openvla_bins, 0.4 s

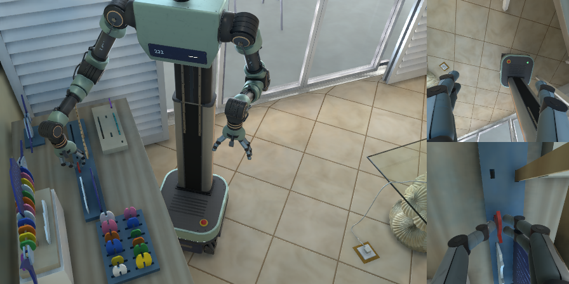R -606 100 1701, 17 63 76, 91 -39 12, 12, tips 0 -13 146, 12 16 147, -12 17 147. L 77 39 1577, -3 70 72, -97 -18 14, 126, tips 0 75 145, 12 -74 147, -12 -74 147. Base. Camera 1375, 3 -70 -72

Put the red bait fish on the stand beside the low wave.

127 132 132 128 128 128 25 128 128 128 128 128 128 128 128 128 128 128 128 128 128 128 255 128 128 128 128 128 128 128 128 128 128 128 128
